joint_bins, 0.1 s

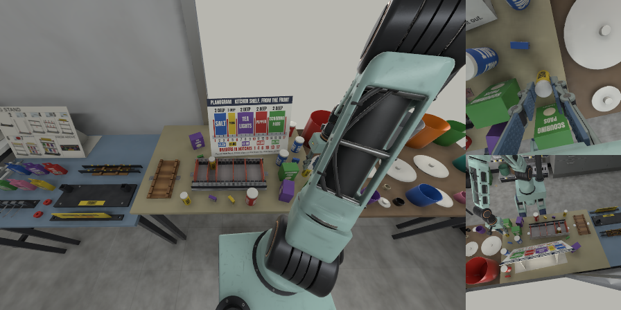R joints 29 29 -8 115 6 37 -38, 385 -258 881, -1 0 -100, -5 -100 0, 29. Torso joints 346. Base. Camera -4 130 1476, 62 -4 -78, -7 -100 0

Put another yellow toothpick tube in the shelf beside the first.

128 128 128 128 128 128 128 48 128 128 128 128
